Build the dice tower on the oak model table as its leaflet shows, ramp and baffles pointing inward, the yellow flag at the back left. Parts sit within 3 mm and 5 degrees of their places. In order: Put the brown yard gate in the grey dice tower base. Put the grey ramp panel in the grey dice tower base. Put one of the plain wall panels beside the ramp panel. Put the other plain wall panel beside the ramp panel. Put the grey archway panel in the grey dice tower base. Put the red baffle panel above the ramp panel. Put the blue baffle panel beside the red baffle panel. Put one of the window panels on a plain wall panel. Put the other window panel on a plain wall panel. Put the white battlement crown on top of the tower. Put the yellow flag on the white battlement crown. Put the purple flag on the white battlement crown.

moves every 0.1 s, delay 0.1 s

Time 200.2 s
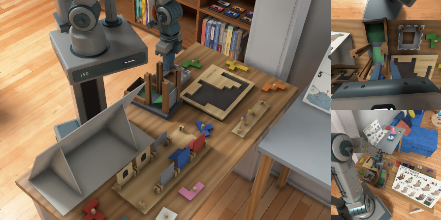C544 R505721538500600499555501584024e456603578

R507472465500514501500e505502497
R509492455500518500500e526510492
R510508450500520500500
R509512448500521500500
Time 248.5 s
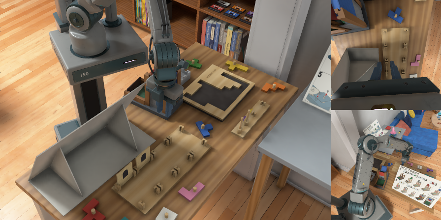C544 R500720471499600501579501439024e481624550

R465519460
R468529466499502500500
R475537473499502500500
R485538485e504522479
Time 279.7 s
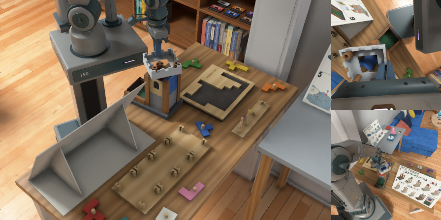C544 R494711542500600500463500593005e435598578

R489501490499468500500
R489502491499469500500
R491506493499474500500
R493510495500482500500
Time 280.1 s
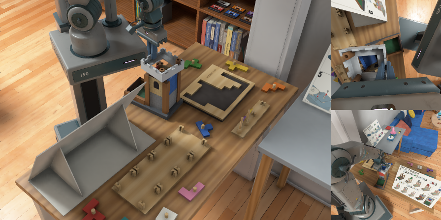C544 R490711538501600500427500568005e433597578

R497508497500490500500
hold
hold
hold
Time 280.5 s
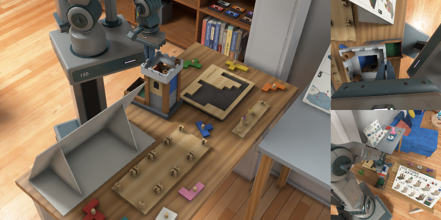C544 R488714536500600500416500554005e435598577

hold
hold
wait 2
R501501499
R502502499
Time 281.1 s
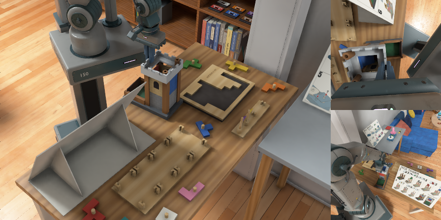C544 R488714537500600500416500554005e435598577

R502503499
hold
R500503500
R500504500
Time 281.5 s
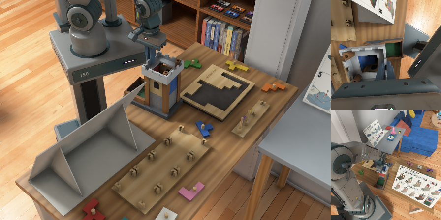C544 R489715536500600500416500554005e436598577

R500505500
R500504500
R499504500e506501502
R499503500
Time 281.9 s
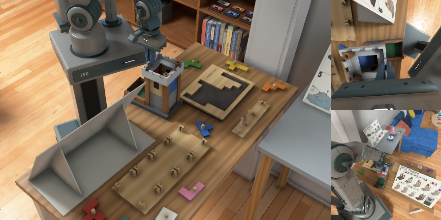C544 R489717536501600500416500554005e438598576

hold
hold
hold
R500501500
R500503500
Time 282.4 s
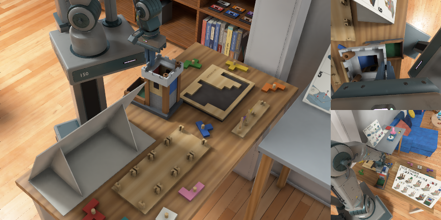C544 R488718536500600500416500554005e439598577

hold
hold
hold
R500500500500500500519
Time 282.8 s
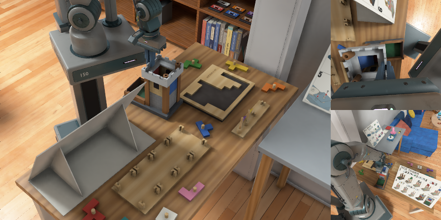C544 R488718536500600500416500554005e440598577

hold
hold
hold
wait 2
R500487500
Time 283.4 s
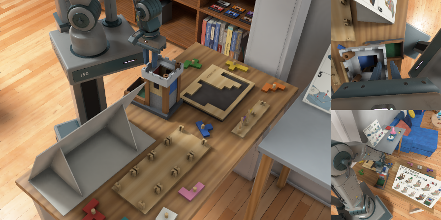C544 R488718536500600500416500554024e440598577

R501474499
R508461496
R518460492
R534476485
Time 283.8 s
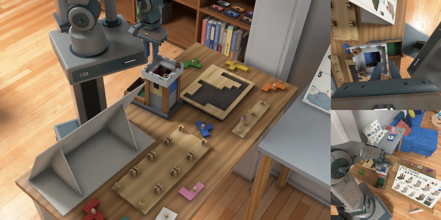C544 R490707535501600500416501554024e433597578

R546497479500501501500
R553512475
R554516475500501500500
R552517476500501499500
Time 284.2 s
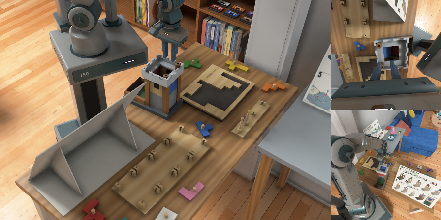C544 R508706527499600500416499555024e448600576

R553518476500502499500e556526488
R554519477
R554520478499501500500
R553521478499501500500
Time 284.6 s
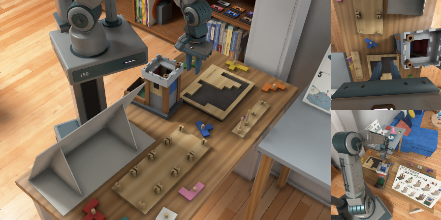C544 R530713518500600501417499556024e470610571

R553522479500502499500
R553523481500502499500
R553524482
R553526485499502499500
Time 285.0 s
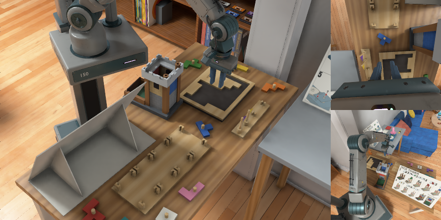C544 R550721510499600501419499558024e488625563

R553528487e537553484
R552529488500502500500
R550529489500502500500
R538529491
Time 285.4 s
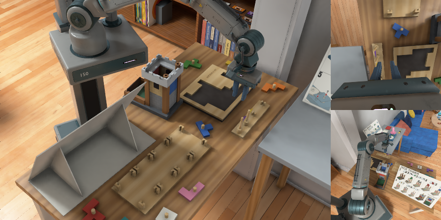C544 R571732505499600501420499560024e502646556

R524525495
R511515498
hold
R501501500500501499500
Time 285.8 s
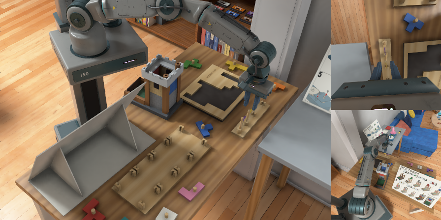C544 R580740503499600500421499561024e508664550

hold
hold
hold
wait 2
R499508499
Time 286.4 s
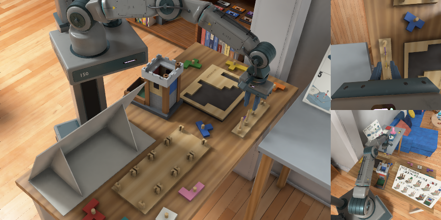C544 R580741503500600500421500562024e508664550

R498516498499500500500
R498520498
R499515499
R500508500
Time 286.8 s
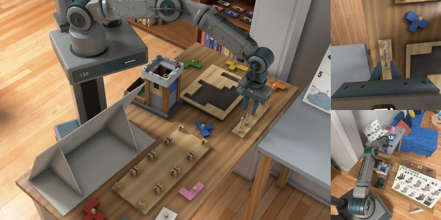C544 R580746503500600500421500562024e508665550

R500503500
hold
hold
R500500500500500500476
hold
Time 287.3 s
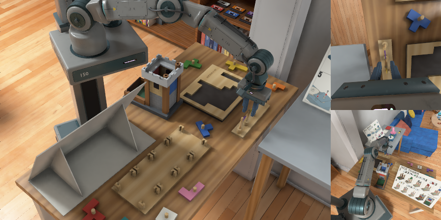C544 R580748503500600500421500562024e509666550

hold
hold
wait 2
R499486500
R499471500
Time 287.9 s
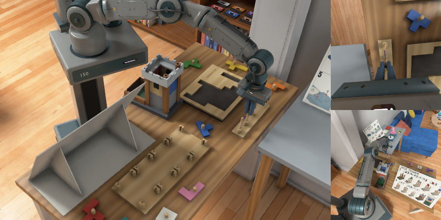C544 R580748503500600500421500562007e509667550

R499454500500502499500
R498447501500505500500
R494442502500512500500
R490443503501519500500e491473509
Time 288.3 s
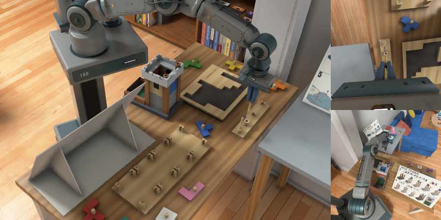C544 R579729503500600499424500565007e506659550

R486451503501526500500
R485462504501530500500
R484474504500533500500
R483481504500533500500
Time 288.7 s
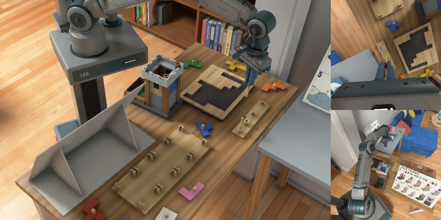C544 R574711504501600500453500588007e503648554

R483488504500533500500
R483491504501533499500
R483493506500533499500
R481492506500533500500
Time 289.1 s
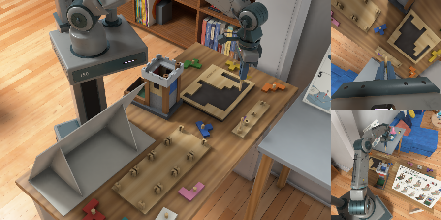C544 R567707506501600500497500600007e499639560

R480493507500533500500e493484520
R479493508500533500500
R477493509500533500500
R476492510500533500500
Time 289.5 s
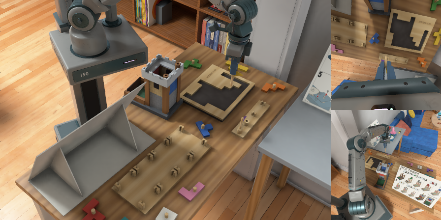C544 R559704509501600499542500591007e496632568

R475492511500533499500
R474493512500532499500
R472493514500532500500e486484524
R470493514500533500500e486486525
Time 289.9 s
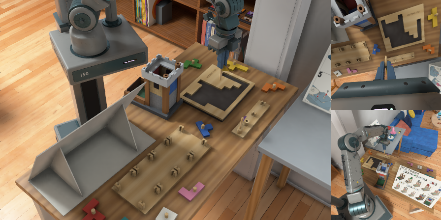C544 R549701514502600498577500563007e490624576

R469493516500533500500
R468493517500533500500
R467492517500533500500
R467493517501533500500
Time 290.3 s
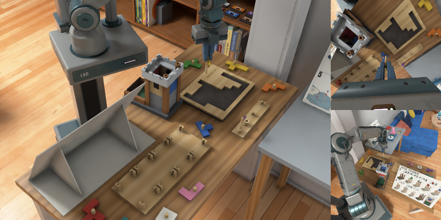C544 R537698520501600497598500522007e483618586

R466493518501533500500e479487523
R466493518500533501500
R466493519500533501500
R467494518500531501500
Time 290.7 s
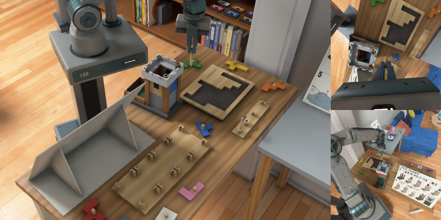C544 R523695527499600497597500477007e474612595

R473500513500525500500
R482506510500518500500
R491507505500510500500
hold
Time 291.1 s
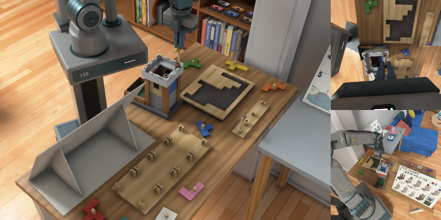C544 R514696532499600497585500447007e467609601

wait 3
R500500500
hold
hold
R500502500501500500500
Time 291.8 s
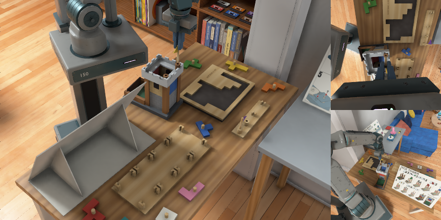C544 R513696532499600497584500446007e466609602

R500505500
R500506500
R500505500
R500504500
